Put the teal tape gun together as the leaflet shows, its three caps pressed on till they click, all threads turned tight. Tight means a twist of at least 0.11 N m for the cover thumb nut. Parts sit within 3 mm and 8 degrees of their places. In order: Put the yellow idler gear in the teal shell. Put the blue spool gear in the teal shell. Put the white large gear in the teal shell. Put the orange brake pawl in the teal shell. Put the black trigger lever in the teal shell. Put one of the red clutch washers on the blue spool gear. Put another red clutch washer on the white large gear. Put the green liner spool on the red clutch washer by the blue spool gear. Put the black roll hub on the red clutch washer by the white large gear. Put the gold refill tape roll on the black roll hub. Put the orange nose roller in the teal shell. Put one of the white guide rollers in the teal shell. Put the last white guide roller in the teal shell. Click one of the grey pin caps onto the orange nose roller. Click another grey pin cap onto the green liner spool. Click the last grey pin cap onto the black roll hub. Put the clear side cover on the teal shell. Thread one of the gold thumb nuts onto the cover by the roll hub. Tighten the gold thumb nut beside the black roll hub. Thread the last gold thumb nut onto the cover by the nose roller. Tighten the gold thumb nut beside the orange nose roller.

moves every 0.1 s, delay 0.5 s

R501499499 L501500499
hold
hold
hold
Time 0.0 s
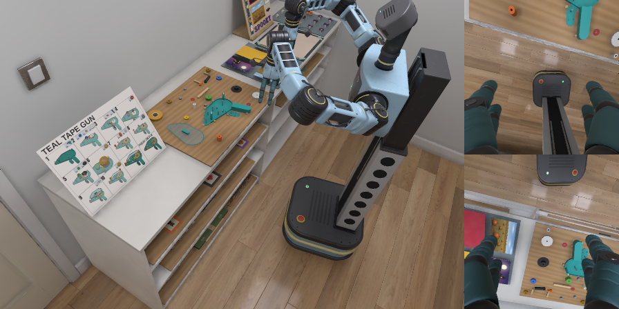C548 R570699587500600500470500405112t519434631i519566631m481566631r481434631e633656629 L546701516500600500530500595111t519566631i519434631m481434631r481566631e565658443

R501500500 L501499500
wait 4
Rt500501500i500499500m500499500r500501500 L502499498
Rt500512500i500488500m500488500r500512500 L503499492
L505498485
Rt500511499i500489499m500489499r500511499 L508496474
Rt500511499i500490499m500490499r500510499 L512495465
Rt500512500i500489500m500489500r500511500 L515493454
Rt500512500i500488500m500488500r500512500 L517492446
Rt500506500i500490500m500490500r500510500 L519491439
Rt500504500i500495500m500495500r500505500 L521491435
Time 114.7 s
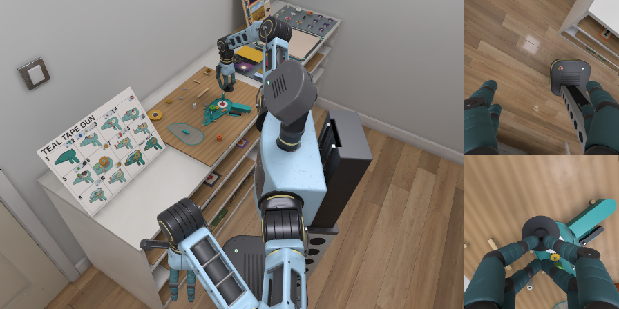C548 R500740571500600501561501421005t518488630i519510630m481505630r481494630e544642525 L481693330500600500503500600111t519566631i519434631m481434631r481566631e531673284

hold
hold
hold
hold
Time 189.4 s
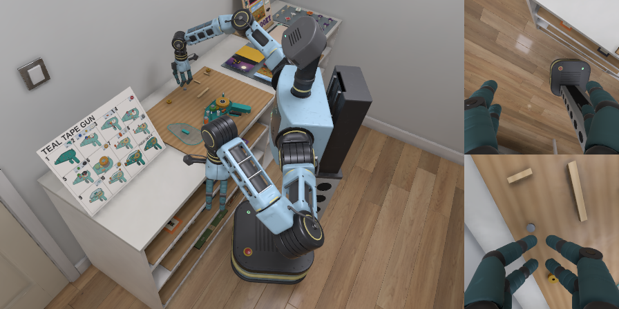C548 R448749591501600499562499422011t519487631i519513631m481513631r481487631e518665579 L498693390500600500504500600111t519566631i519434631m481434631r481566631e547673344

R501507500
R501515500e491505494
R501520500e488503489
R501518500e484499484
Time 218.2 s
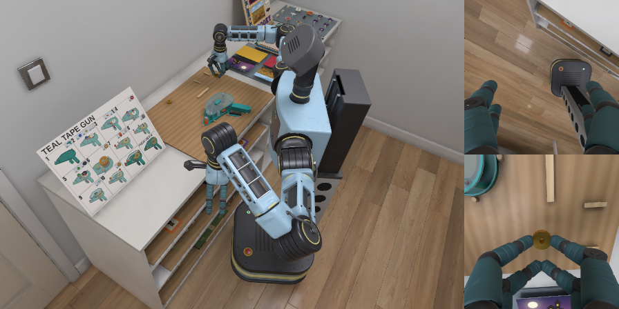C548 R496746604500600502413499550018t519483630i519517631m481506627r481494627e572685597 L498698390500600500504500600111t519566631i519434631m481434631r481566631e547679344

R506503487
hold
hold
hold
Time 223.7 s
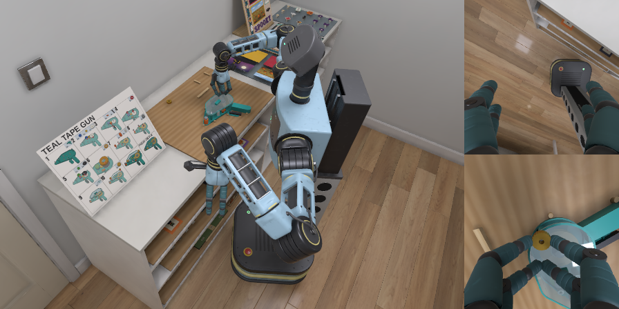C548 R496750575500600500552499414018t519483631i519517631m481507628r481493628e569686597 L498699390500600500504500600111t519566631i519434631m481434631r481566631e547679344

R506501507500552500500t500506498i500490497m500498499r500502499
R505500504500533500500t500502500i500497499m500499500r500501500
R503500502500517500500t500499500i500501500m500501500r500499500
Rt500497500i500503500m500503500r500497500
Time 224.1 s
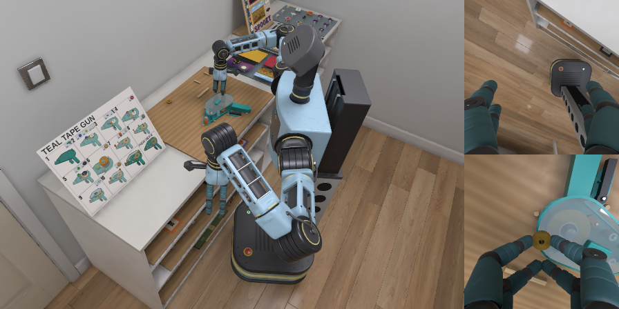C548 R496750579500600499468500405018t519483631i519517631m481507628r481493628e570686597 L498699390500600500504500600111t519566631i519434631m481434631r481566631e547679344

Rt500495500i500505500m500505500r500495500
Rt500494500i500505500m500511502r500489502
Rt500498500i500502500m500511502r500489502
Rm500509502r500491502
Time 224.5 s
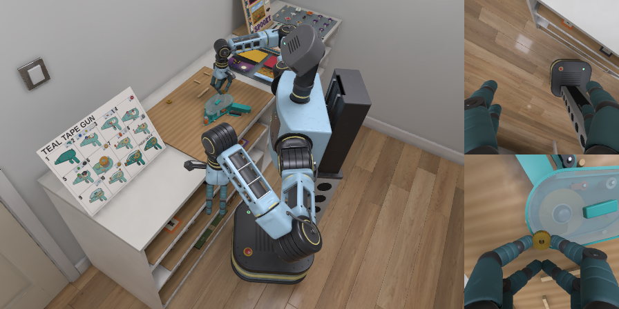C548 R498750581500600499423500436019t519483631i519518631m481507628r481493628e572685597 L498698390500600500504500600111t519566631i519434631m481434631r481566631e547679344

Rm500506501r500494501
R501499500m500504501r500496501
R500498500500496500500
R498497497500477500500
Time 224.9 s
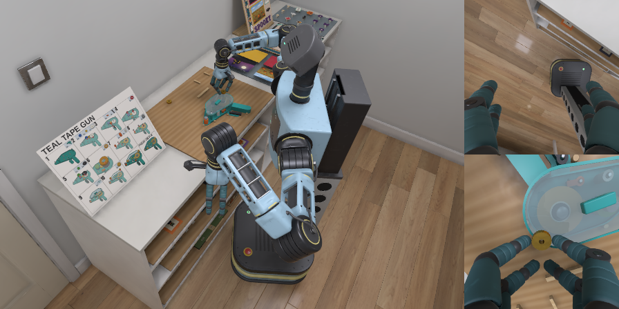C548 R498750581500600499421500439030t519477631i519523631m481514629r481486629e572685597 L498698390500600500504500600111t519566631i519434631m481434631r481566631e547679344

R496496494500455500500
R495497491500438500500
R496498490500431501500
R498499489500429501500
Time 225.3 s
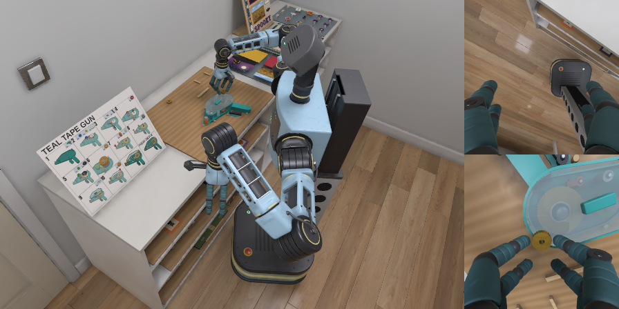C548 R498750581500600499421500438029t519478631i519523631m481521631r481479630e572685597 L498698390500600500504500600111t519566631i519434631m481434631r481566631e547679344

R501499489500429501500
R504500489500429500500e498503501
R506500489500428500500e501503500
R507500490500428500500
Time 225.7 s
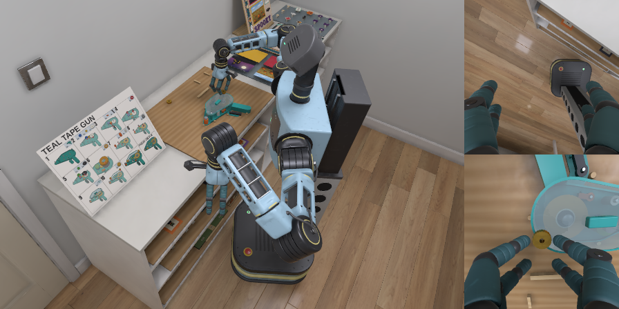C548 R496749580501600499461500408029t519478631i519523631m481522631r481478631e570686597 L498698390500600500504500600111t519566631i519434631m481434631r481566631e547679344

R509500492500428500500
R510499494500429501500
R512499496499429501500
R513499499499429500500
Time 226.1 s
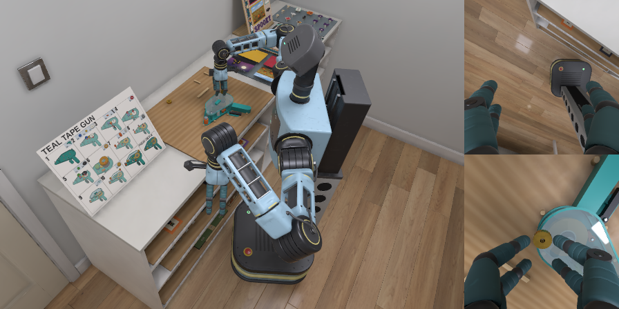C548 R496749576500600500541500409029t519478631i519523631m481522631r481478631e569686597 L498698390500600500504500600111t519566631i519434631m481434631r481566631e547679344

R512499501500428500500e513498499
R511499503500428500500e511499498
R510500505500428500500e511498498
R510500507500429500500e512499498
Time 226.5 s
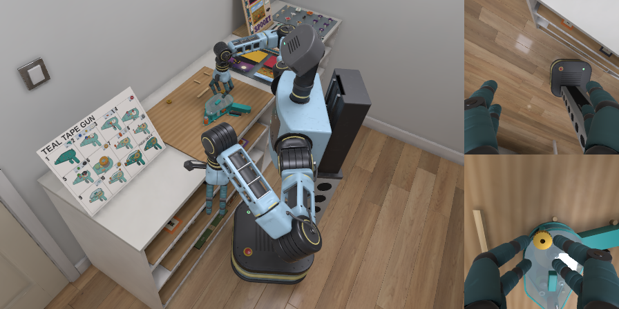C548 R499749573500600500595500469029t519478631i519523631m481522631r481478631e572685597 L498698390500600500504500600111t519566631i519434631m481434631r481566631e547679344

R508499509500429500500
R506499510500429501500
R504500511500428500500
R502500511500428500500
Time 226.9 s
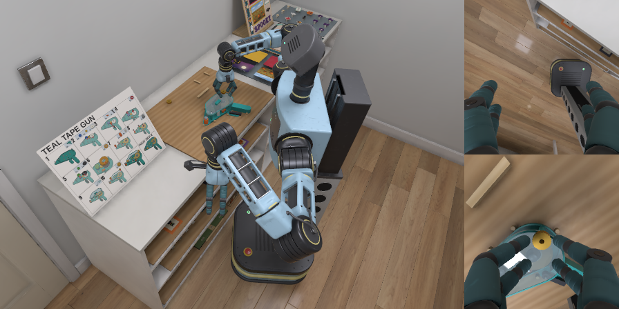C548 R503749574500600500587500550029t519478631i519523631m481522631r481478631e575684596 L498698390500600500504500600111t519566631i519434631m481434631r481566631e547679344

R499500511500428500500
R496500510500428500500e499502501
R494501509500428500500e497504502
R492501508500428500500e493505502
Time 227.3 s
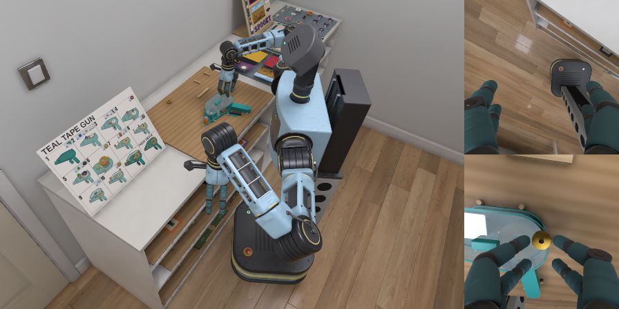C548 R505749577500600500522500598029t519478631i519523631m481522631r481478631e579684596 L498698390500600500504500600111t519566631i519434631m481434631r481566631e547679344

R492501506500432500500
R494501504500452500500
R497500502500474500500
hold
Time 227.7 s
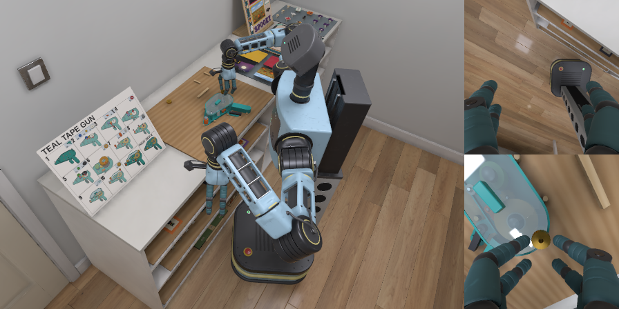C548 R504749580500600500442500582029t519478631i519523631m481522631r481478631e578684596 L498699390500600500504500600111t519566631i519434631m481434631r481566631e547679344

R501500500
hold
hold
Rt500505500i500495500m500496500r500504500
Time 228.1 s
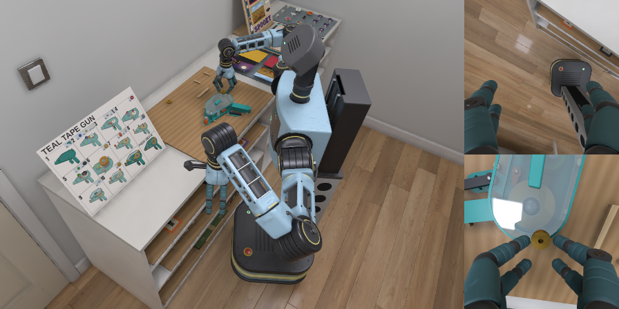C548 R502750582501600500403501526029t519478631i519523631m481522631r481478631e576684596 L498699390500600500504500600111t519566631i519434631m481434631r481566631e547679344

hold
Rt500505500i500495500m500496500r500504500
Rt500499500i500495500m500496500r500504500
Rt500499500m500496500r500504500
Rt500504499i500497499m500497499r500502499
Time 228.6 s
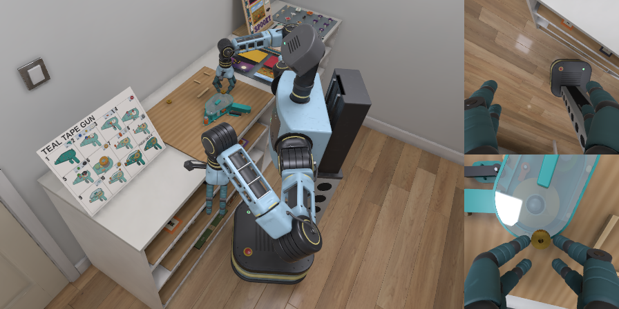C548 R501750582501600500402501521028t519478631i519522631m481522631r481478631e576684596 L498698390500600500504500600111t519566631i519434631m481434631r481566631e547679344

Rt500508498i500492497m500494498r500506498
Rt500511497i500487495m500490496r500510496
Rt500509497
Rt500510497i500486495m500493498r500507498
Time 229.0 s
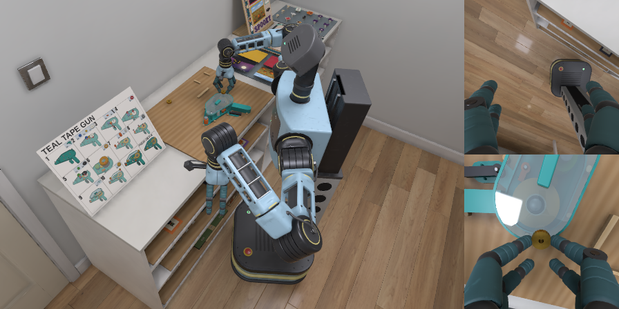C548 R502750582501600500402501521021t519481631i519518631m481517631r481483631e576684596 L498698390500600500504500600111t519566631i519434631m481434631r481566631e547679344

R503499499500513500500
R506499497500536500500m500498499
R509499495500557500500
R510499493500568500500e508499498
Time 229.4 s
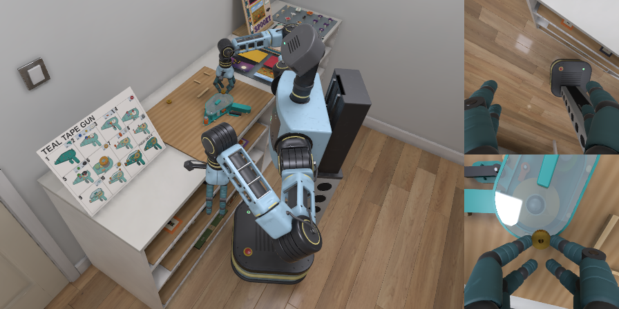C548 R502750582501600500402501521018t519483631i519517631m481510628r481490628e576684596 L498698390500600500504500600111t519566631i519434631m481434631r481566631e547679344

R510499491500572500500e507500498
R508499490500574500500e507501499
R505499489500574500500
R502499488500574500500
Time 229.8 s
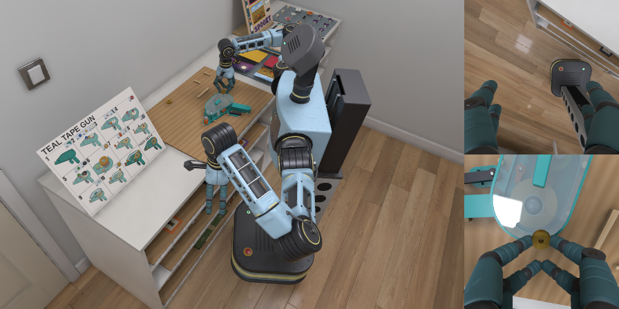C548 R503750582501600500410501543017t518483631i519516631m481507628r481493628e577684596 L498698390500600500504500600111t519566631i519434631m481434631r481566631e547679344

R500499488500574500500
R497499488500574500500
R495500489500575500500
R492499491500575500500e490505503
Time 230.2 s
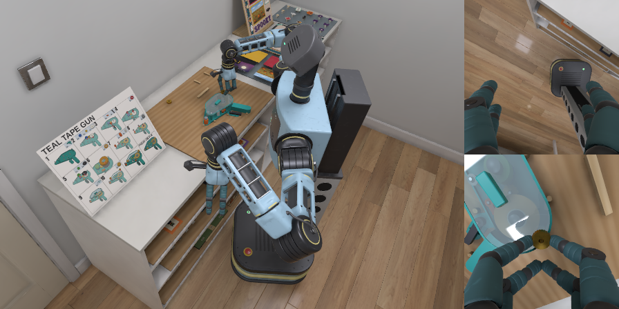C548 R505750579501600500471500596018t518483631i519516631m481507627r481493628e579684595 L498698390500600500504500600111t519566631i519434631m481434631r481566631e547679344

R491499493500575500500e487507502
R490499495500574500500
R489500498501574500500t500509497i500487495r500501499
R489500500501574500500
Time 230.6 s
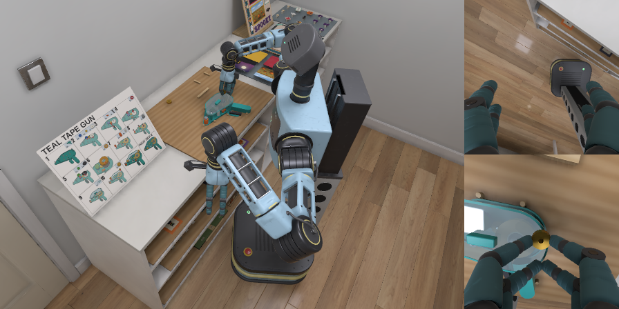C548 R505750575500600499553500585017t518483631i519516631m481507627r481493628e577683596 L498698390500600500504500600111t519566631i519434631m481434631r481566631e547679344

R489500503500574500500
R490499505500574500500
R492499507500574500500
R493499509500574500500
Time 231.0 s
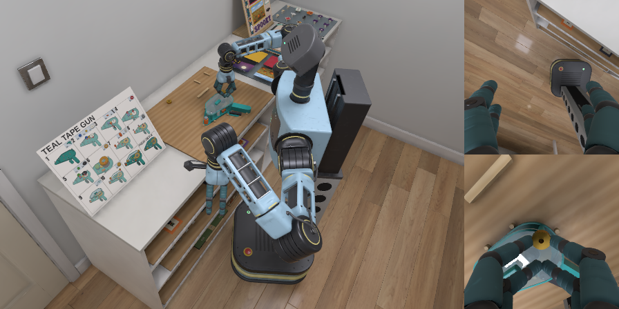C548 R501750573500600499599500515017t518483631i519517631m481507627r481493628e573685597 L498699390500600500504500600111t519566631i519434631m481434631r481566631e547679344

R495500511500574500500
R498500511500574500500e500503501
R500500512500574500500
R503499511500574500500
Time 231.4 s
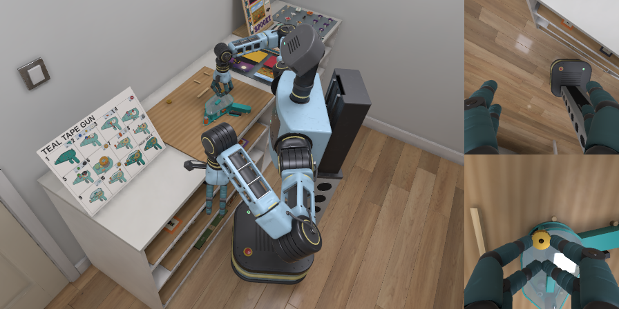C548 R498750574500600500576500435018t518483631i519517631m481507627r481493627e570686597 L498698390500600500504500600111t519566631i519434631m481434631r481566631e547679344

R505499510500569500500
R506499508500559500500
R505499505500543499500t500505499i500493498m500499500
R503499503500525499500t500499500i500499500m500499500r500499500
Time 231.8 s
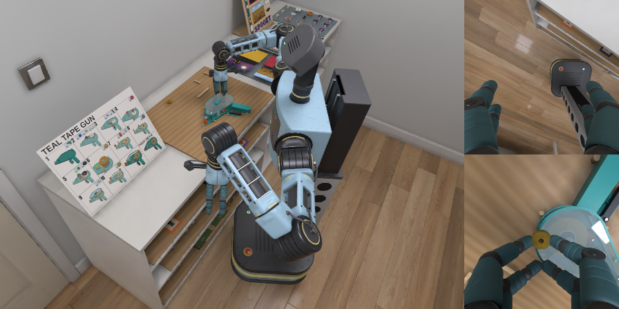C548 R496750577500600499500499400018t518483631i519517631m481507627r481493627e569686597 L498698390500600500504500600111t519566631i519434631m481434631r481566631e547679344

R502499501t500498500i500502500m500502500r500498500
Rt500496499i500504499m500504500r500496500
Rt500495499i500506499m500509501r500492501
Rt500496500i500504500m500511503r500490503
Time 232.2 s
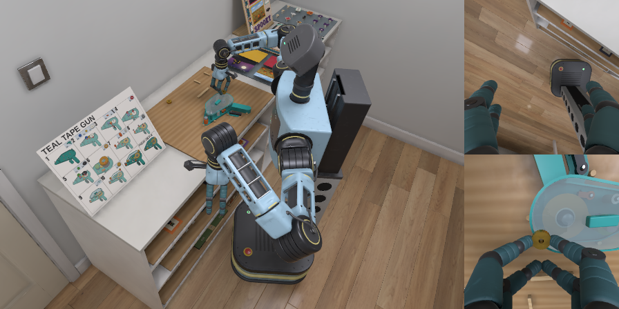C548 R497750581500600499431499428018t518483631i519517631m481507627r481493627e572685597 L498698390500600500504500600111t519566631i519434631m481434631r481566631e547679344

Rt500499500m500510503r500490503
Rm500507502r500493502
Rm500505501r500495501
R501499500
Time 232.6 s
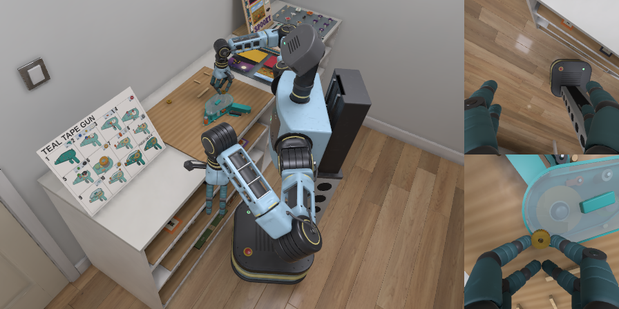C548 R497750581501600499421500439024t518479631i519519631m481509628r481490627e572685597 L498698390500600500504500600111t519566631i519434631m481434631r481566631e547679344

R499498498500487501500
R497496495500465501500
R496496492500445501500
R496497490500434500500
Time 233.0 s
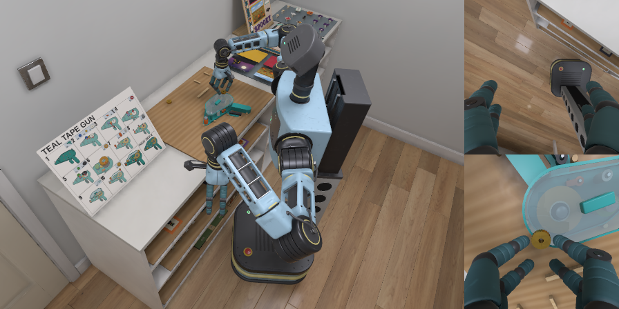C548 R498750581501600499421500439030t518477631i519523631m481520630r481480630e572685597 L498698390500600500504500600111t519566631i519434631m481434631r481566631e547679344

R497499489500430500500
R500500488500429500500e496505502
R503499488500429501500
R505499489500429501500
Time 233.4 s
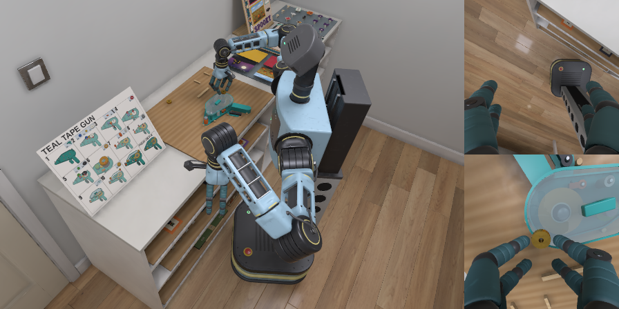C548 R497749580500600499436500423029t518477631i519523631m481522631r481478631e571685597 L498698390500600500504500600111t519566631i519434631m481434631r481566631e547679344

R508499490500428500500
R509500491500428500500
R511500493500428500500
R512500495500429500500
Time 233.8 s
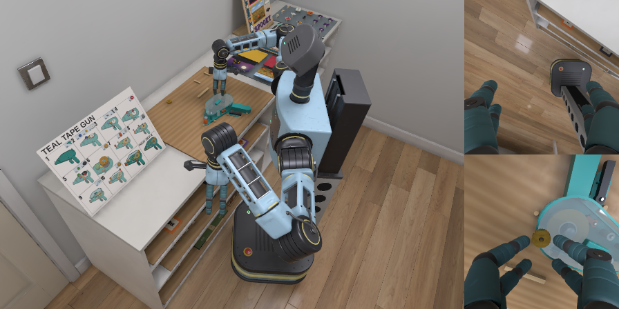C548 R496749577500600500511499401029t518477631i519523631m481522631r481478631e569686597 L498699390500600500504500600111t519566631i519434631m481434631r481566631e547679344

R513499498500429500500
R512499500500429500500e513499499
R512499503499428500500e513500498
R511499505499428500500
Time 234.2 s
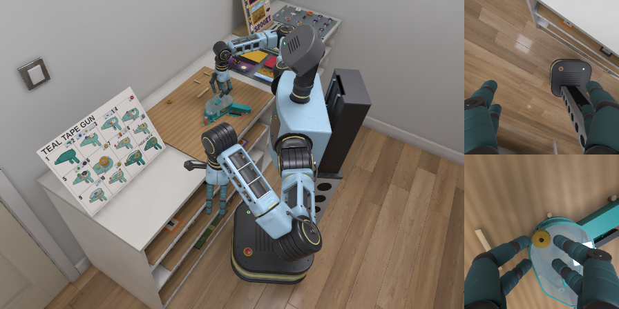C548 R498749574500600500581500441029t518477631i519523631m481522631r481478631e571686597 L498698390500600500504500600111t519566631i519434631m481434631r481566631e547679344

R510500507499428500500
R509500509500429501500
R507500510500429501500
R505499511500428501500e508499498
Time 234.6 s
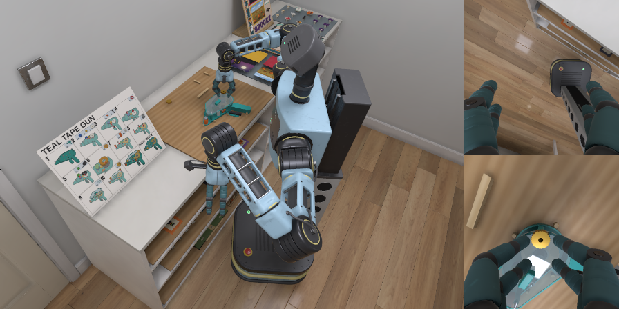C548 R502749573500600500598500520029t518477631i519523631m481522631r481478631e574685596 L498698390500600500504500600111t519566631i519434631m481434631r481566631e547679344

R502499512500428500500e503500499
R499499512500428500500e500501500
R497500511500429500500e499503501
R495501510500429500500
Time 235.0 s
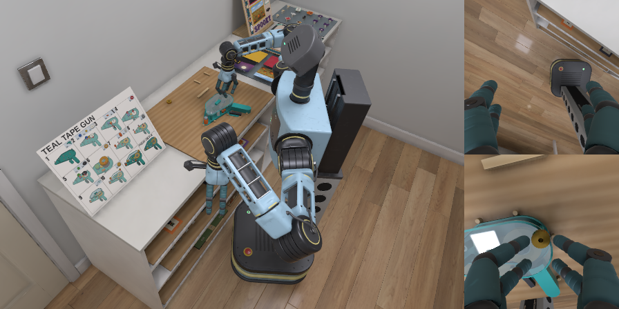C548 R505749575500600499551500586029t518477631i519523631m481522631r481478631e578683596 L498698390500600500504500600111t519566631i519434631m481434631r481566631e547679344

R493502508500428501500
R492503506500428501500
R492502503500440501500
R495501502500463500500
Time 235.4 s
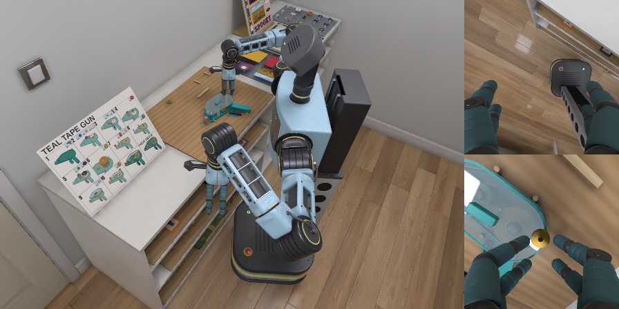C548 R505749579500600499471501596029t518477631i519523631m481522631r481478631e579684595 L498698390500600500504500600111t519566631i519434631m481434631r481566631e547679344

hold
hold
hold
hold
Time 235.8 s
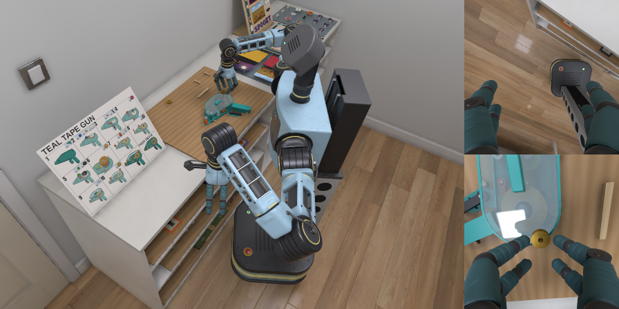C548 R503750582500600499410500543029t518477631i519523631m481522631r481478631e577684596 L498698390500600500504500600111t519566631i519434631m481434631r481566631e547679344

Rt500504500i500495500m500496500r500504500
hold
Rt500504500i500495499m500496500
Rt500505500i500495500m500496500r500504500
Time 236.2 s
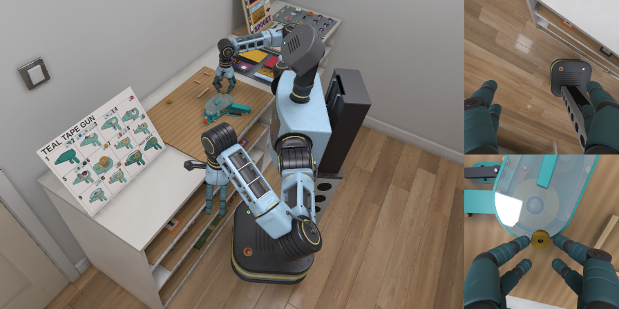C548 R502750582500600499402501522029t518477631i519523631m481522631r481478631e576684596 L498698390500600500504500600111t519566631i519434631m481434631r481566631e547679344

Rt500499500m500496500r500504500
Rt500501500i500498500m500499500r500501500
Rt500504498i500493497m500496498r500504498
Rt500509497i500489495m500491496r500508496
Rt500509497i500488495m500490496r500510496
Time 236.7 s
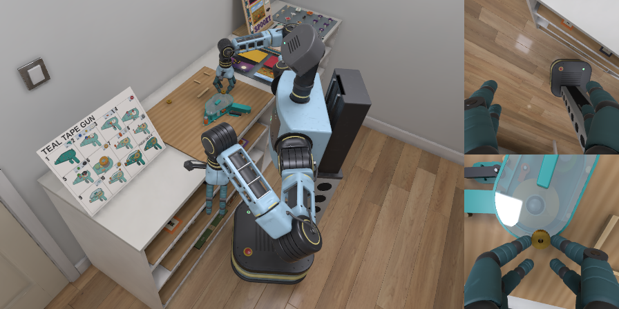C548 R502750582501600499402501522021t518481631i519518631m481518631r481482631e576684596 L498698390500600500504500600111t519566631i519434631m481434631r481566631e547679344

Rt500509497i500488495m500492497
R502499499500504500500m500496499
R505500499500523500500r500502500
R508500497500546500500
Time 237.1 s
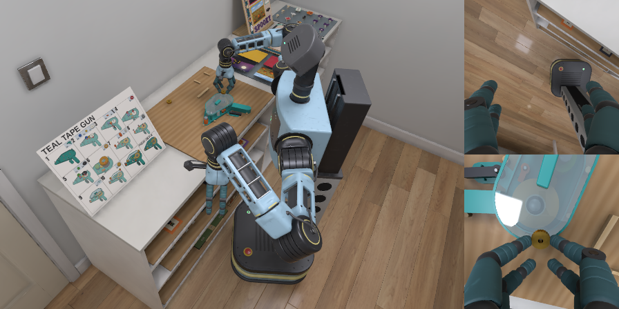C548 R502750582500600499402501522019t518481631i519517631m481514630r481485630e576684596 L498698390500600500504500600111t519566631i519434631m481434631r481566631e547679344

R510499494500564500500e508499498
R510499492500571500500e508501498
R508499490500574500500e507502499
R506499489500574500500
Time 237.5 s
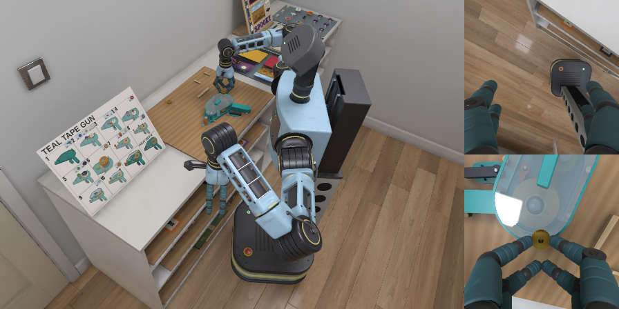C548 R502750582501600499403501525018t518482630i519517631m481507627r481493627e576684596 L498698390500600500504500600111t519566631i519434631m481434631r481566631e547679344

R504500488500574500500
R502500488500574500500
R499499488500574500500
R497499489500574499500
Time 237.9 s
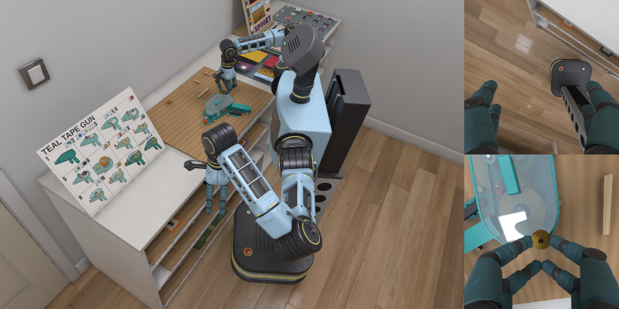C548 R505750580500600499442501582018t518483630i519517631m481507627r481493627e579684595 L498698390500600500504500600111t519566631i519434631m481434631r481566631e547679344

R494500490500574499500e489505503
R492500492500574500500e487507502
R491499494500574500500
R490499497500575500500
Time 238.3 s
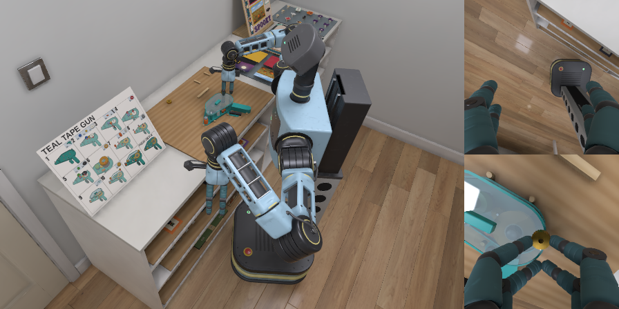C548 R505750576500600500524500597018t518482630i519517631m481507627r481493627e578683596 L498698390500600500504500600111t519566631i519434631m481434631r481566631e547679344

R489500499500575500500
R489500501500574500500
R490500504500574500500
R491500506500574500500
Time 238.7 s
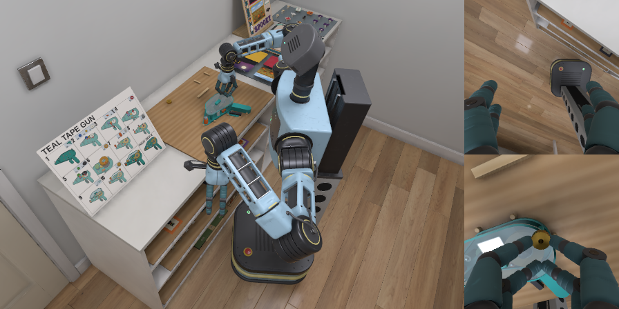C548 R503750573500600500589500545018t518483630i519517631m481507627r481493627e575685596 L498699390500600500504500600111t519566631i519434631m481434631r481566631e547679344

R493500508500574500500
R495500509500574499500
R497500511500574499500
R499499511500574500500e500503501
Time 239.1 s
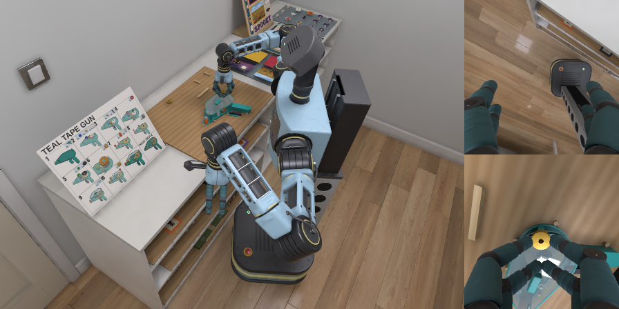C548 R499750573500600499592500462018t518483630i519517631m481507627r481493627e571686597 L498698390500600500504500600111t519566631i519434631m481434631r481566631e547679344

R501499512501574500500
R504499511501572500500
R505500509500564500500
R505500506500552500500t500506499i500490497
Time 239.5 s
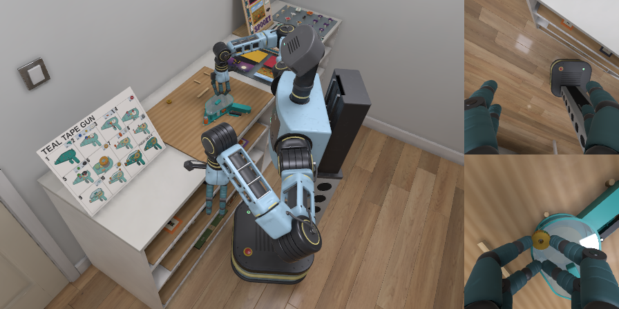C548 R496750576500600499531499405018t518483630i519516630m481507627r481493627e569686597 L498698390500600500504500600111t519566631i519434631m481434631r481566631e547679344

R504499504500534500500t500502500i500497499m500499500r500501500
Rt500499500i500501500m500501500r500499500
Rt500497499i500503500m500503500r500497500
Rt500496499i500504500m500505500r500495500
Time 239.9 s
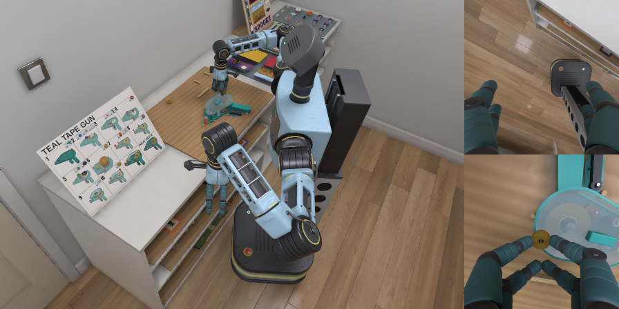C548 R497750580500600500450500414018t518483630i519517630m481507627r481493627e571686597 L498698390500600500504500600111t519566631i519434631m481434631r481566631e547679344

Rt500497500m500504500
Rt500499500m500507501r500493501
Rm500508502r500492502
Rt500500501m500508503r500492503
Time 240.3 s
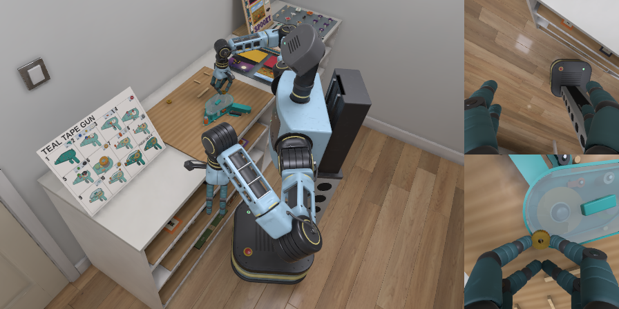C548 R498750581500600500421500439021t518481631i519518631m481508628r481492628e572685597 L498698390500600500504500600111t519566631i519434631m481434631r481566631e547679344

R501499499i500501500m500507502r500493502
R501498499500496500500
R499497497500477500500m500503501r500497501
R496496494500455500500
